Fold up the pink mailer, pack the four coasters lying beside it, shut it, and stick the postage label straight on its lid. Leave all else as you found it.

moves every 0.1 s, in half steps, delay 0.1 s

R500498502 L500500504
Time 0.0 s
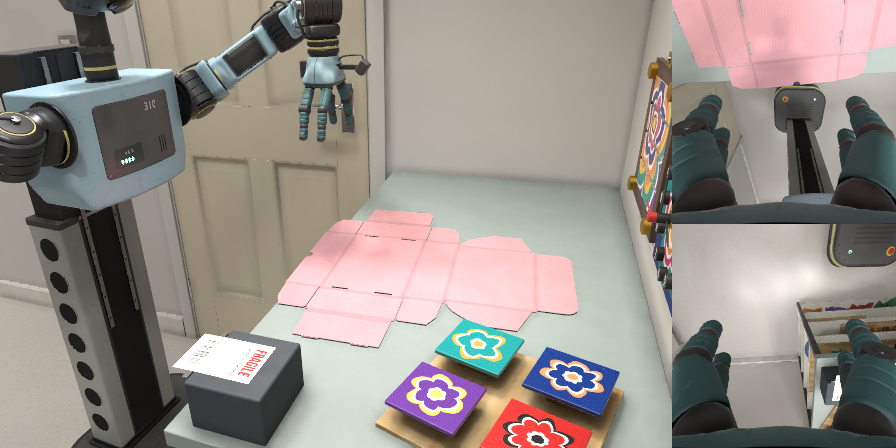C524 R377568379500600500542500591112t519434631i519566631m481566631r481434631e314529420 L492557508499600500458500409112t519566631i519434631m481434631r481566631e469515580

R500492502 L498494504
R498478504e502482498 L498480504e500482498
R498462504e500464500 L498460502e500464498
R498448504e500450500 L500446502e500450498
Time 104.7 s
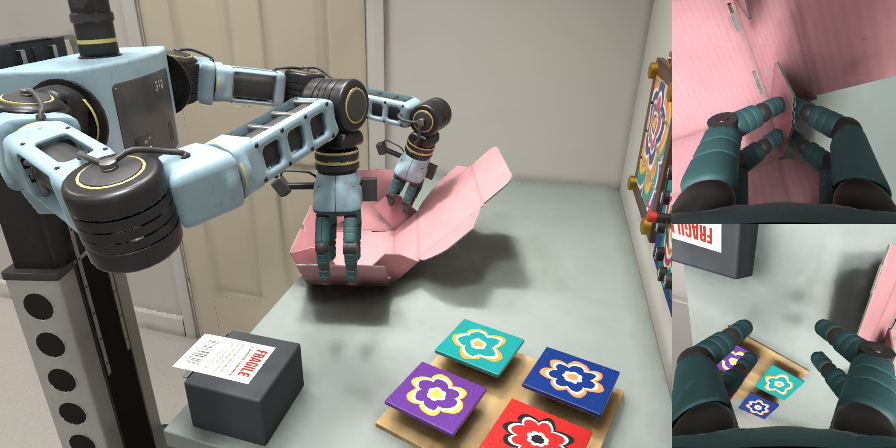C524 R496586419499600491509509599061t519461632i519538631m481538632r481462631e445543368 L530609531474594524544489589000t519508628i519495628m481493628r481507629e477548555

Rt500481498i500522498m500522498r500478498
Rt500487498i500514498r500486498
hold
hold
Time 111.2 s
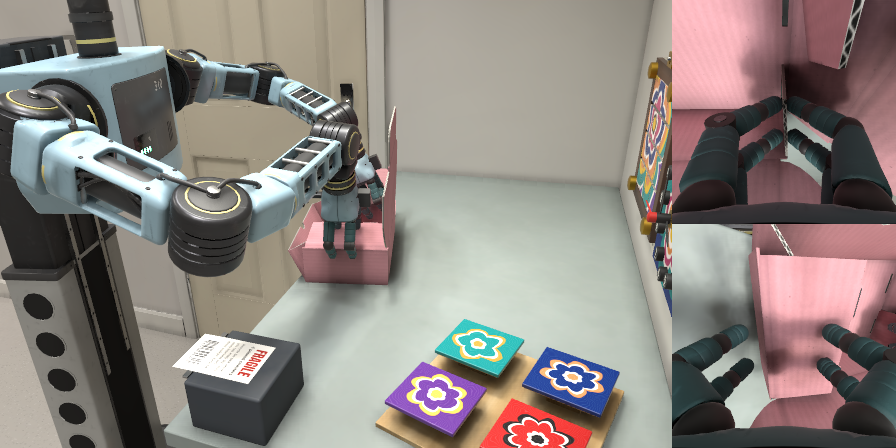C524 R498606476504595530514470594064t519462621i519541621m481541621r481462620e458558393 L516612530536593499513496599002t519509628i519491629m481492629r481510629e451548590

Ri500512498m500513498 Lt500503500
Ri500510498m500512498 Lt500501500i500498500
Ri500509498m500511498 L498498498
Ri500508498m500510498 L496498500500500504500t500504501i500494501m500494501r500505501
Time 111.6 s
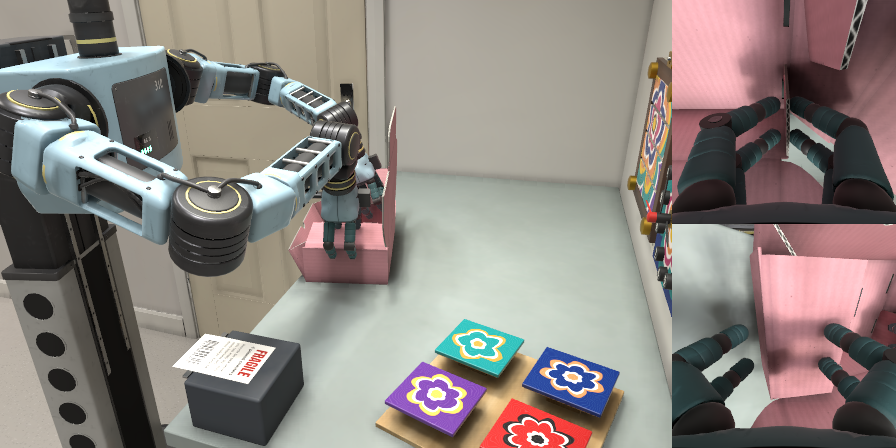C524 R498606476504595530514470594065t519462621i519543621m481542621r481462620e458558393 L516612530536593499513496599006t519512628i519489629m481489629r481512628e451548590

Ri500507498m500509498 L492496501501500510500t500506502i500493502m500493502r500507502
Ri500506498 L485496507500500522500t500508502i500492502m500492502r500509502
Rm500508498 L479498513502500534500t500506502i500494502m500494502r500506502
R498504498498500500500i500505498m500507498 L473498516501502544500t500505501i500495501m500495501r500504501
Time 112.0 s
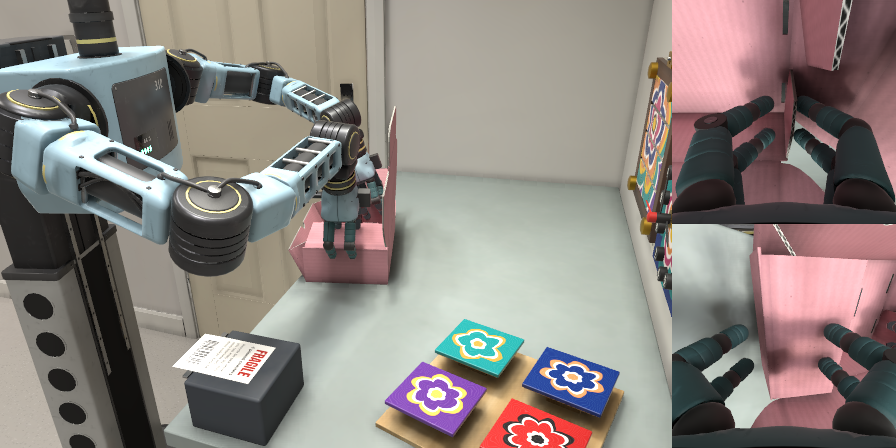C524 R498606476504595530514470594065t519462621i519542621m481542621r481462620e458558393 L515612531528596499513497599020t519518630i519482630m481482630r481519630e451548590

Ri500504498 L469500516503502550500
Ri500504498m500506499 L473498512501502542500m500497500
Ri500503498m500506499 L481498507502500528500
Ri500503498m500505499 L490498501501500512500i500499500
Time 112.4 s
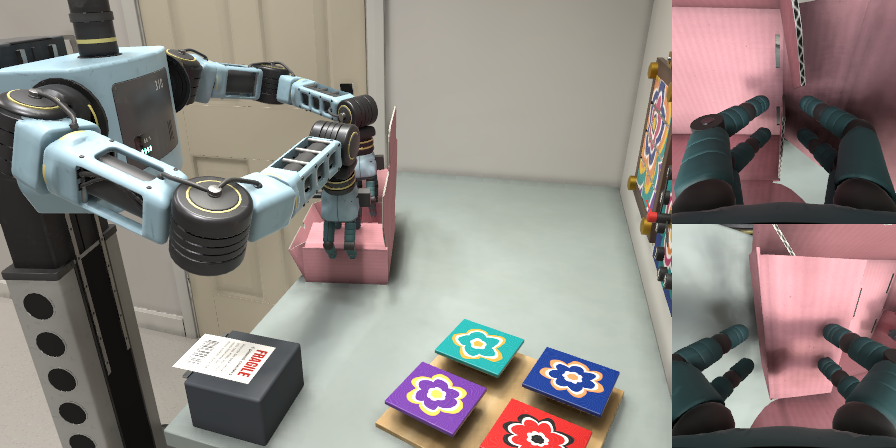C524 R498606476504595530514470594064t519462621i519541621m481542621r481462620e458558393 L510612533503600499515500599027t519522631i519478631m481478631r481522631e454548588

Ri500500499m500504499
R498502498i500499500
Rm500503499
Ri500499501m500502499
hold
Rm500501499
L500500498
Rm500501499
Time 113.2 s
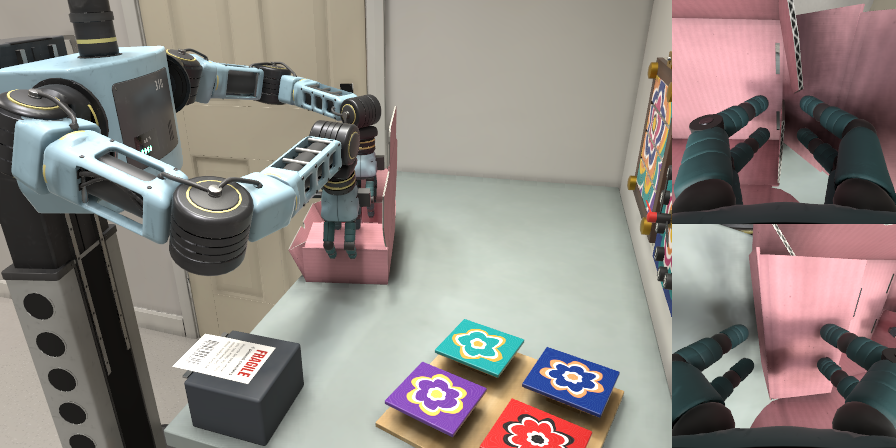C524 R498606476504595529514470594062t519462621i519539621m481541621r481462620e458558393 L509612534500600500515500599028t519522631i519478631m481477631r481522631e455548587

Ri500499500m500501499
Rm500499500
Ri500498500
Ri500498501m500499501
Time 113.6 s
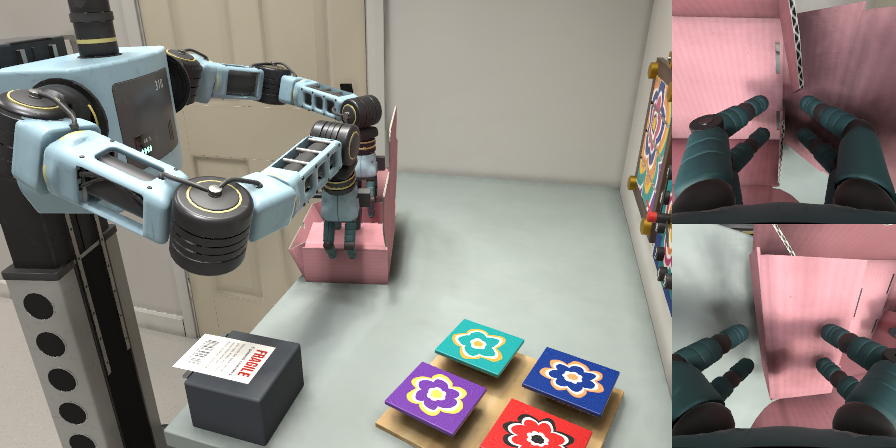C524 R498606476504595529514470594062t519462621i519539620m481540620r481462620e458558393 L509612534500600500515500599028t519522631i519478631m481477631r481522631e455548587

hold
Rm500498501
L496500500t500499500i500501500m500501500
Ri500498500 L488502505t500496499i500506498m500506498r500495499
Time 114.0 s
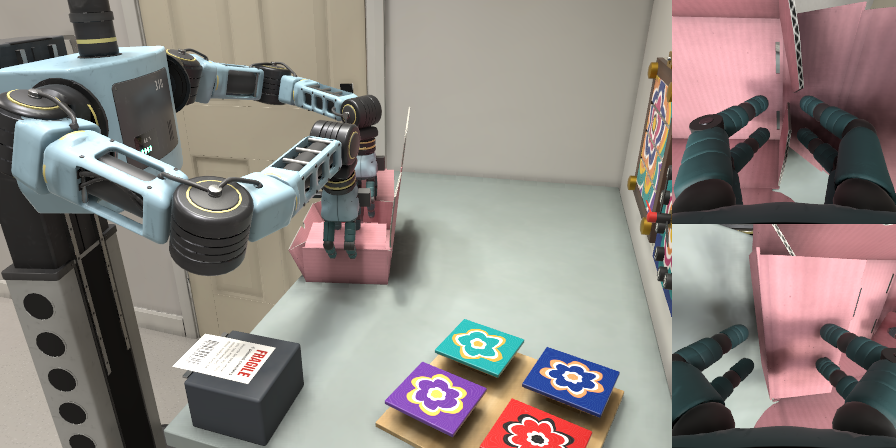C524 R498606476504595530514470594062t519462621i519539621m481539621r481462620e458558393 L509612534500600500515500599028t519522631i519478631m481477631r481522631e455548587

L479506511500502500500t500496500i500505500m500505500r500496500
Ri500497500m500498500 L481506511t500496500i500504500m500504500
L488504505t500497501i500503501m500503501r500497501
L494500498t500496500i500504500m500504500r500496500e502494500
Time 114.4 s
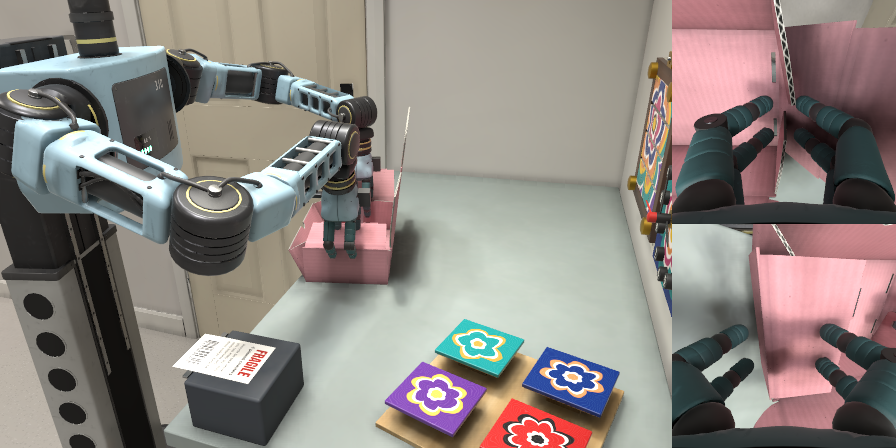C524 R498606476504595530514470594061t519462621i519539621m481539621r481462620e458558393 L507613535500600500515500599019t519518631i519482631m481482631r481518631e453548588

Rm500498500 Lt500495500i500505500m500504500r500496500
L496498494t500495500i500505500m500505500r500495500
L496498494t500495500i500505500m500504500r500496500
Lt500495500i500505500m500504500r500496500
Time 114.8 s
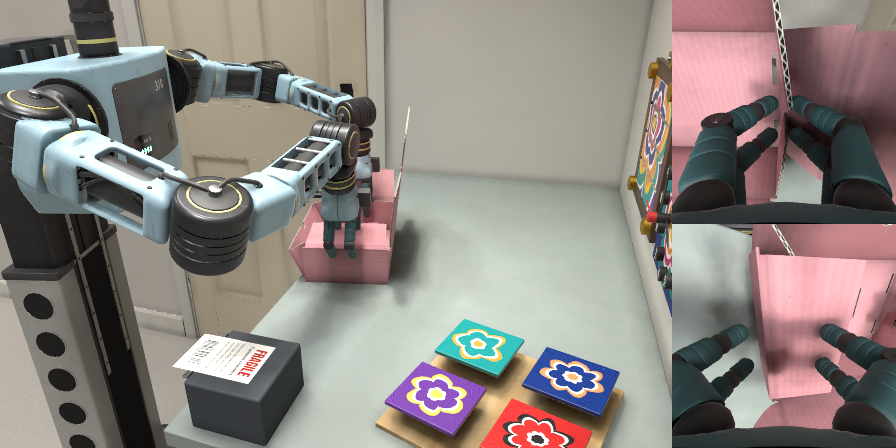C524 R498606476504595530514470594061t519462621i519539621m481539621r481462620e458558393 L507613535500600500515500599009t519512631i519487631m481487631r481513631e453547589

Rm500497500 L498500494t500495500i500505500m500505500r500496500
L499506490t500495500i500505500r500496500
L501512488t500499500i500505500m500505500r500495500
L501520490t500501500i500499500m500505500r500495500
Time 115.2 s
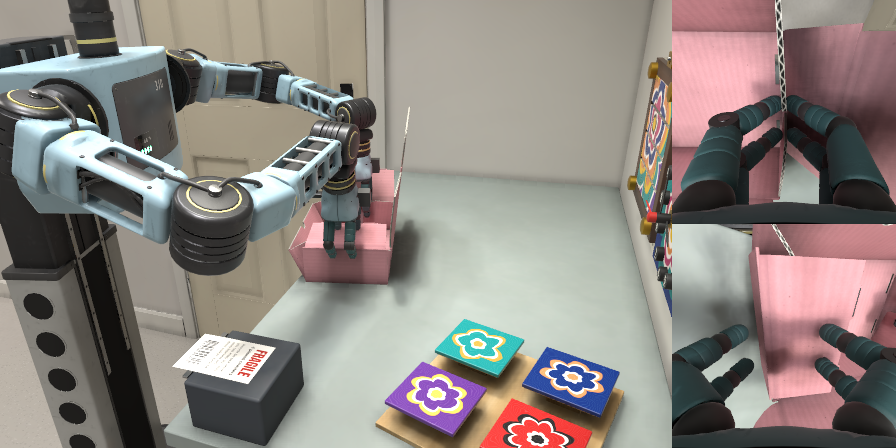C524 R498606476504595529514470594061t519462621i519538621m481538621r481462620e458558393 L506614534500600500515500599000t519508632i519492632m481491631r481510631e454547588

L501524492t500496498i500505497m500504498r500496498
Rm500499500 L500528496t500490496i500512494m500510495r500490495
L500530498t500486494i500519491m500516491r500483491
Ri500499500 L498532498t500487494i500519490m500517491r500482490
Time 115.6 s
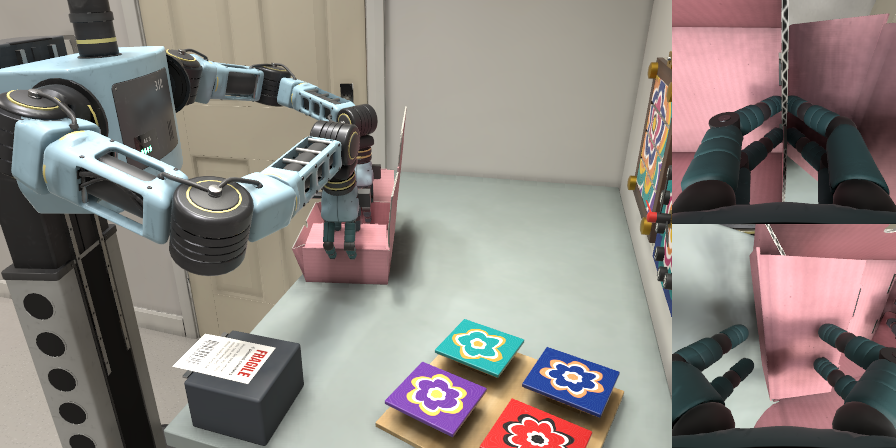C524 R498606476504596529514471595060t519462621i519538621m481537621r481462620e458558393 L507617533500600500515500599000t519507631i519493631m481494630r481508631e455549587

L498532498m500516491
L498530498i500519490r500483491
Rm500500501 L498526500
Rm500501500
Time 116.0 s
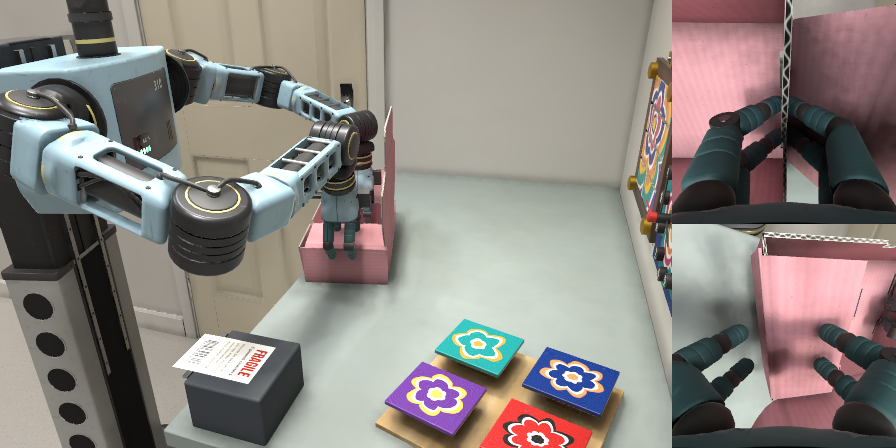C524 R498606476504596529514471595060t519462621i519538621m481537621r481462620e458558393 L507620532501600500515500599000t518506631i519493631m481494629r481507630e455550586

hold
Ri500501500
hold
hold
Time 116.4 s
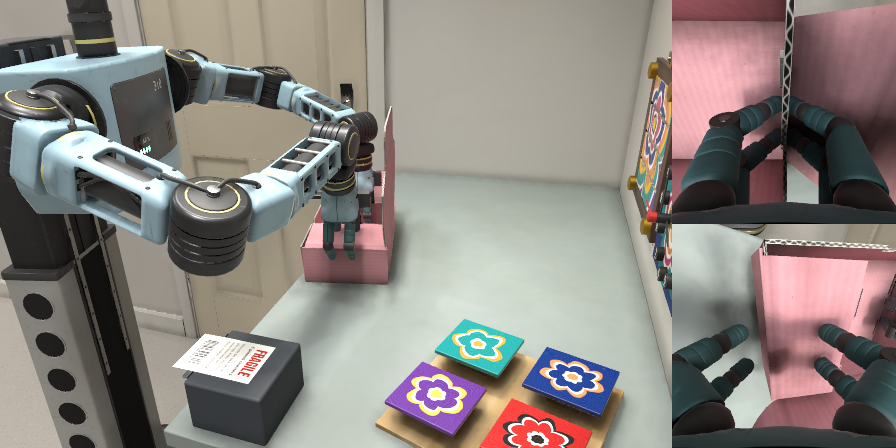C524 R498606476504596529514471595060t519462621i519538621m481538621r481462620e458559393 L508621532501600500515500599000t518506631i519493631m481494629r481507630e455550586

hold
R499516510484502503500t500501499i500500499m500500499
R499530516468502506500t500503497i500498498m500497498r500503498
R499542516462502505500t500504499i500494499m500493499r500507499
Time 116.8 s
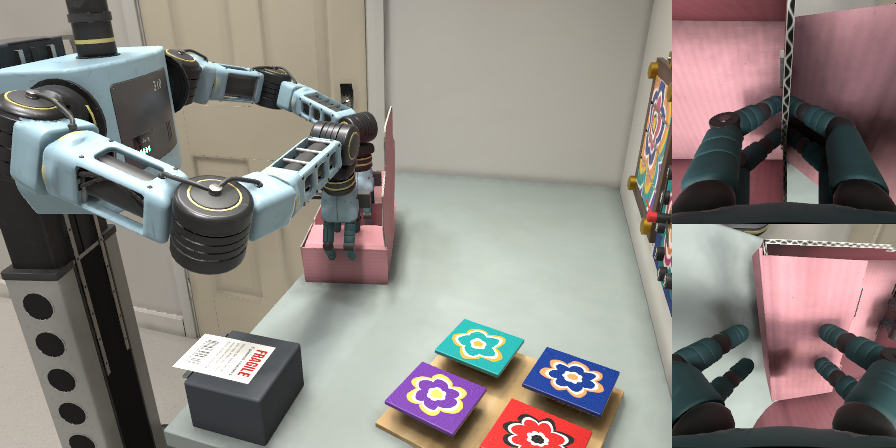C524 R498607476504597525514474596059t519462620i519537620m481538620r481462620e459558394 L508621532501600500515500599000t518506631i519493631m481494629r481507630e455550586

R499544512464500505500t500509498i500486497m500486497r500514496
R500540504472500504500t500514496i500479493m500479493r500522492
R498536498480500503500t500514494i500479491m500480491r500520491
R498532496486500501500t500508496i500487494m500487494r500514494
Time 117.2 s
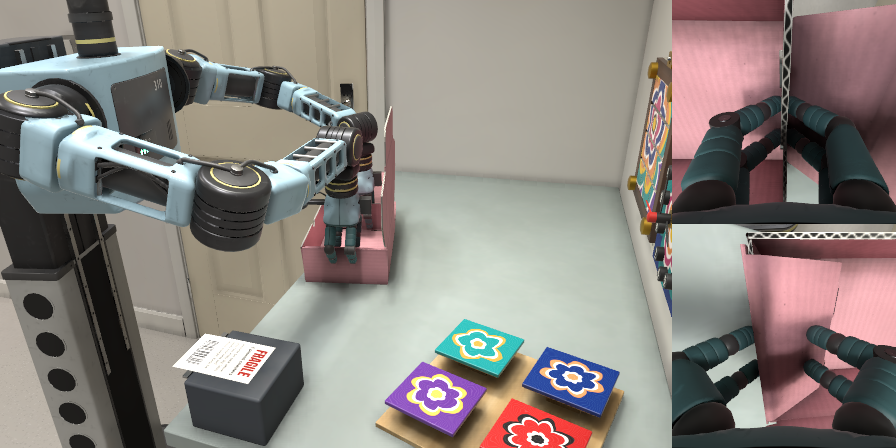C524 R498614477501600506516494599034t519473617i519523616m481523616r481474616e462557406 L508621532501600500515500599000t518506631i519493631m481494629r481507630e455550586

R498534500490500501500t500507495i500493495m500493495r500513493
R500530502t500503498i500499498m500499499r500508496
R498528502t500500499i500503501m500503501r500503499
R498528502t500499501i500502502m500502502r500500501
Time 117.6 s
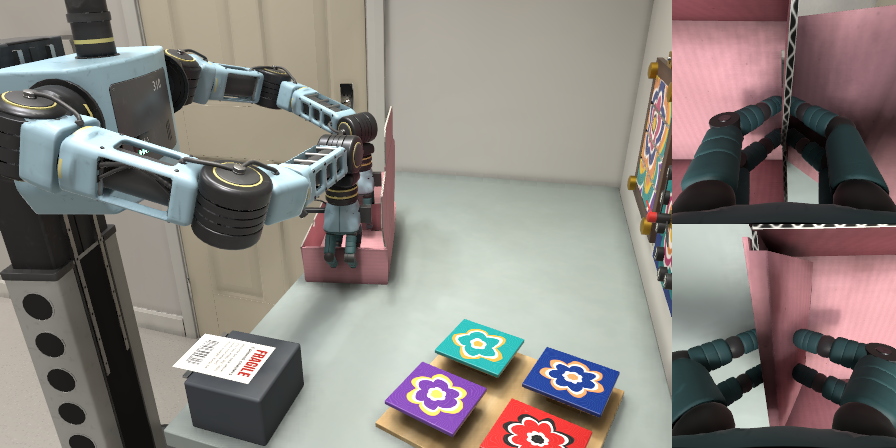C524 R498618476500600500516500599020t519479612i519515611m481515611r481480612e463558408 L508621532501600500515500599000t518506631i519493631m481494629r481507630e455550586

R498526500t500503497i500494502m500494501r500505502
R498524498t500502498i500495501m500495501r500504501
R498522498t500503497i500494500m500493500r500506500
R498522496t500502500i500498500m500498500r500503500
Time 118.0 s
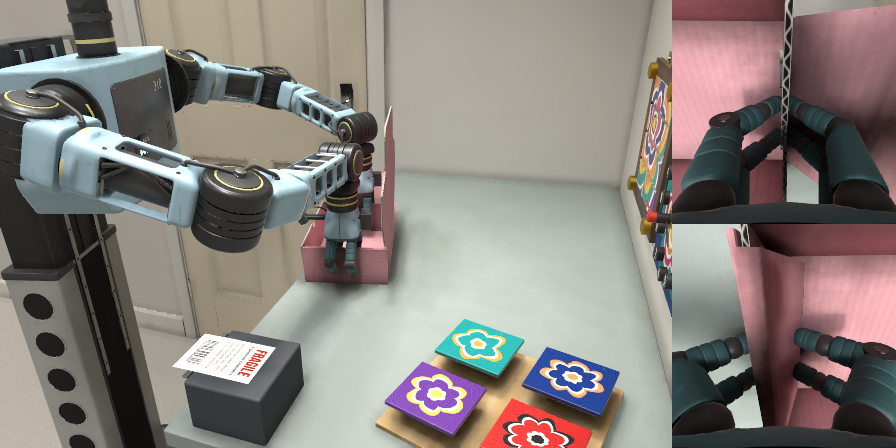C524 R497621476500600500516500599020t519479611i519515613m481515612r481479615e462559409 L508621532501600500515500599000t518506631i519493631m481494629r481507630e455550586

R498524494t500503498i500495500m500495500r500507499
R499524492t500504498i500494500m500494500r500508499
R497520490t500505497i500492495m500493495r500495499
Rt500509494i500487489m500487490r500503495
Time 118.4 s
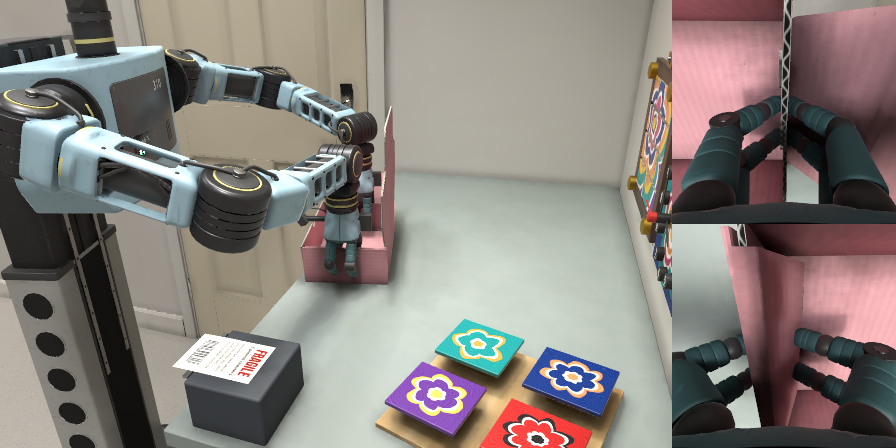C524 R497622476501600500516500599020t519479611i519514612m481514612r481479615e462559408 L508621532501600500515500599000t518506630i519493631m481494629r481507630e455550586

R497520488t500513491i500481484m500482485r500512491
R497516486t500515490i500480483m500481484r500516489
Rt500514491i500481485m500482486r500515491
R497512488t500512493i500484488m500485489r500512493
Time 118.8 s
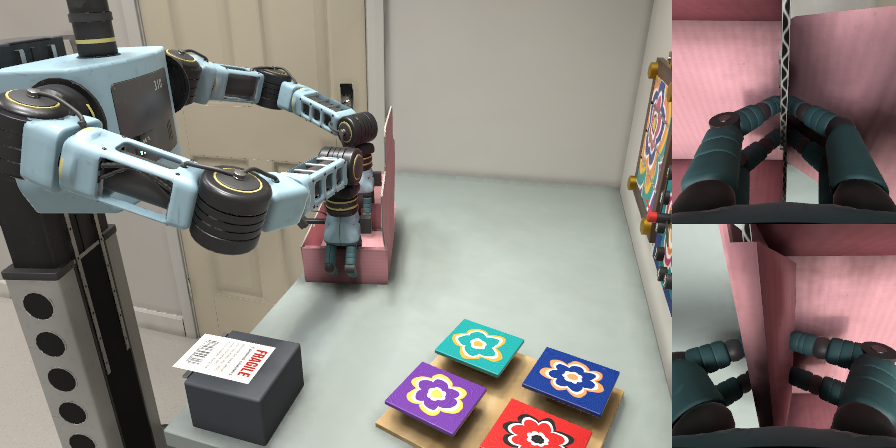C524 R497623475500600500515500599008t519483607i519507606m481507605r481482610e462560408 L508621533501600500515500599000t518506630i519493631m481494629r481507630e455551586

Rt500508495i500491495m500492496r500507497
R499506492
hold
R499506492
hold
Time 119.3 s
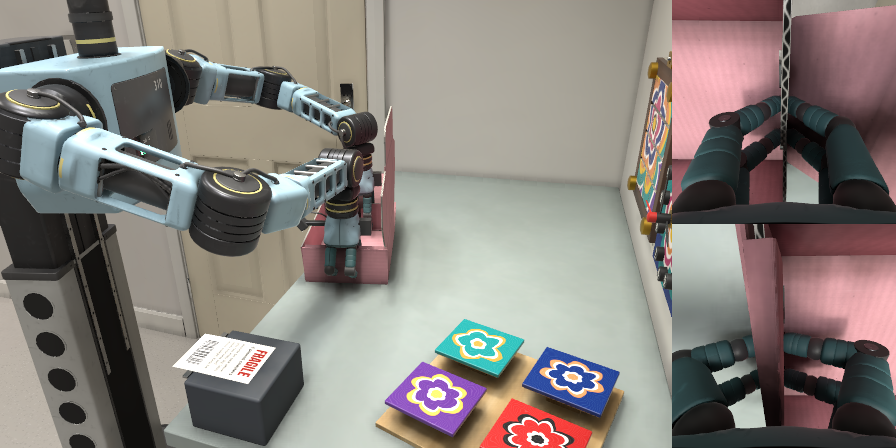C524 R497624475500600499515501599003t519485606i519505605m481505605r481485610e462560407 L508621533501600500515500599000t518506630i519493631m481494629r481507630e455550586

hold
R499510492t500506496i500493496m500494497r500503498
R499514492t500504497i500495498m500495499r500501500
R499520492i500496499m500497500r500499501
R499524492t500503498i500497500r500498501
R499528492t500503499i500496498m500497499
R499524492t500502499r500498501
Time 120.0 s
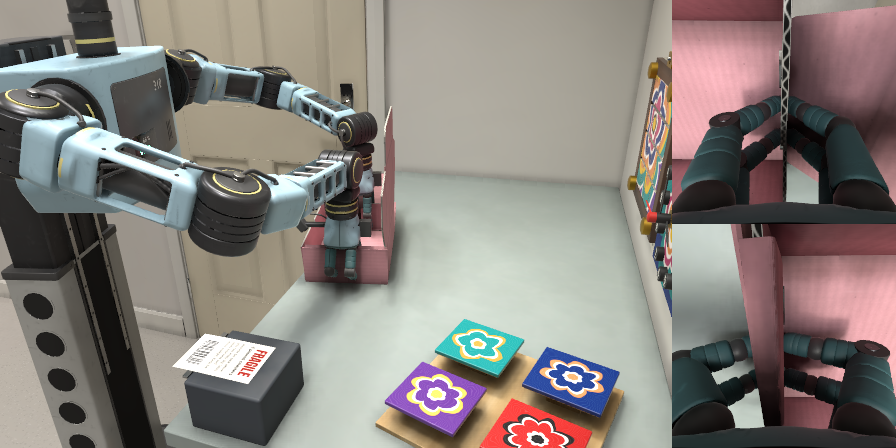C524 R497625475500600499515501599004t519485606i519505605m481505605r481483611e462560408 L508621533501600500515500599000t518506630i519493631m481494629r481507630e455550586

R499520492i500497498
R499522492i500498500m500498500r500498501
R499524490
R499522492
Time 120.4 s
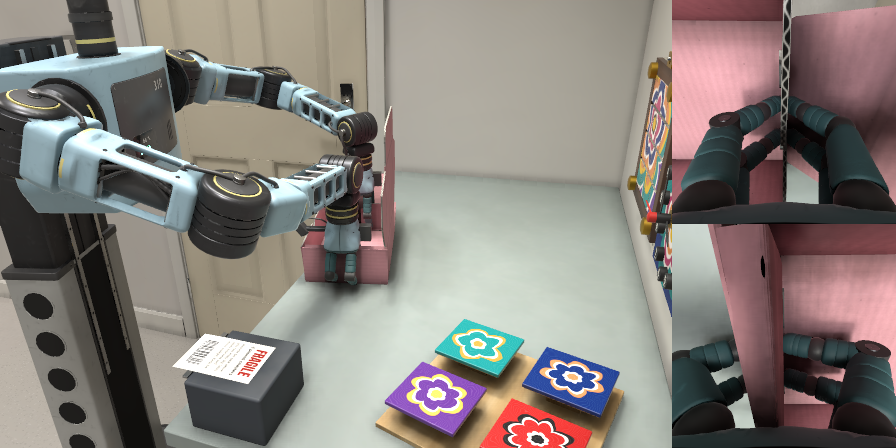C524 R497627475500600499515501599005t519484607i519505604m481505604r481481611e461561408 L508621533501600500515500599000t518506630i519493631m481494629r481507630e455550586

R499524492t500502499
R499526492
hold
R499526490
hold
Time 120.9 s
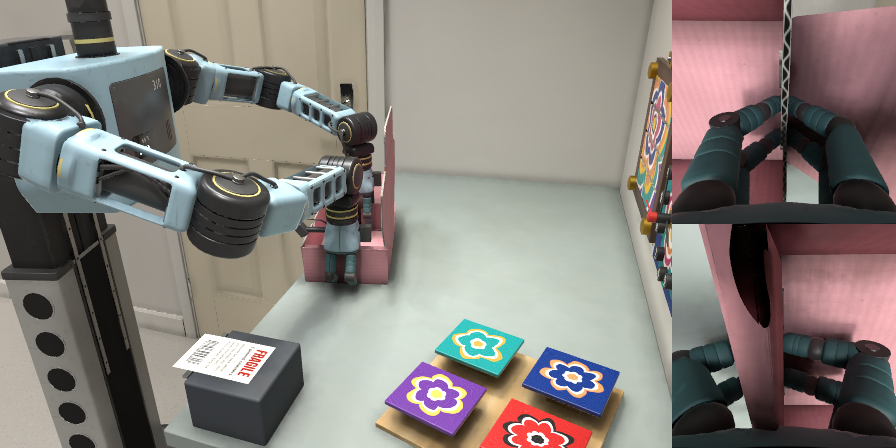C524 R497627475500600499515501599005t519484607i519505605m481505605r481481612e461561408 L508621533501600500515500599000t518506630i519493631m481494629r481507630e455551586

hold
Rt500504498i500495498m500495498r500504498
R499528492t500505497i500494497m500494497r500505497
hold
R499530490
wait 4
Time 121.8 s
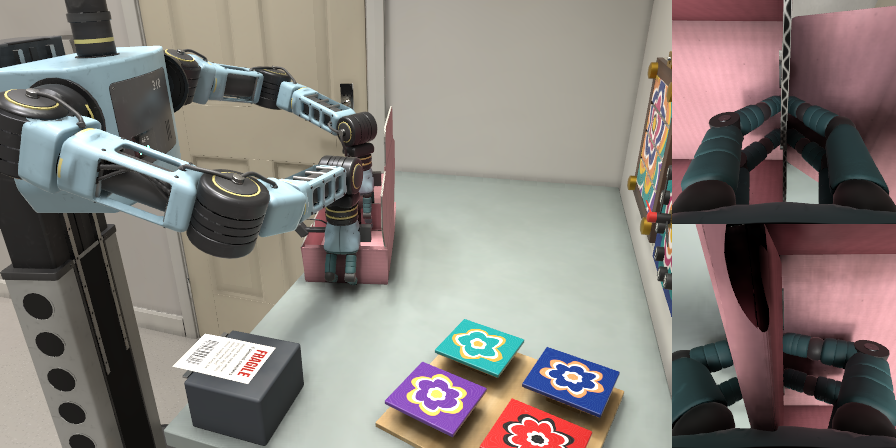C524 R497627475500600499515501599004t519484607i519505604m481505604r481483610e461561408 L508621533501600500515500599000t518506630i519493631m481494629r481507630e456551586

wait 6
Rt500503498i500497498m500497498r500499500
Rt500502499i500498500m500498500r500497501
R499532490t500501500i500499501m500500501r500496502
Ri500500501r500495502
R499530490t500501500i500500501m500501501r500496502
Ri500500501r500497501
Rt500500501i500500501r500497501
Rm500500501
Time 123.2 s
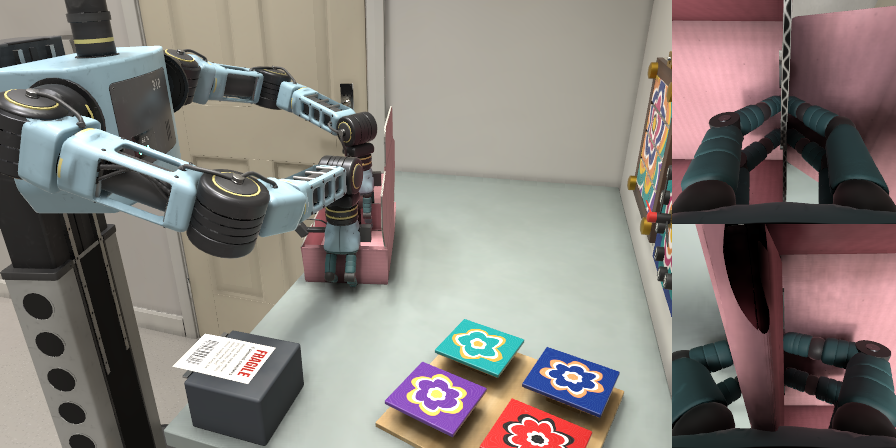C524 R497627475500600499515501599007t519484607i519506606m481506605r481477612e461561409 L508621533501600500515500599000t518506630i519493631m481494629r481507630e456551586

Ri500500501
Rt500504500i500497501m500497501r500501498
hold
R499532492i500497500
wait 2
R498532494t500504498i500496498m500496498r500501498
Rt500507496i500492495m500492495r500507496
R498532496t500510493i500487490m500488491r500513492
Rm500488491
